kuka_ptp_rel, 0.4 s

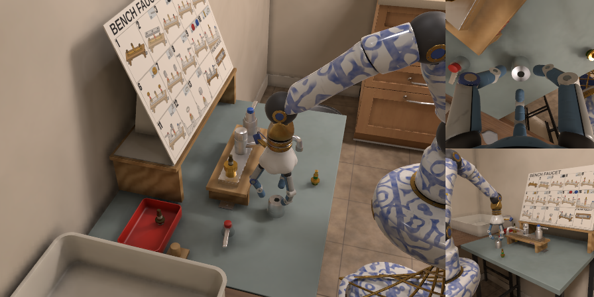R joints -38 28 -32 108 20 50 166, 486 97 70, 0 1 -100, -98 -18 0, 53, tips 0 -35 147, 30 17 147, -29 17 147. Torso joints 461. Base. Camera 463 954 871, 14 -78 -61, -99 -17 -2

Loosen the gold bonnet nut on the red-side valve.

PTP_REL {A1 3.46, A2 0.98, A3 -2.61, A4 -15.87, A5 -1.25, A6 15.21, A7 3.01}
GRIP(52.9)
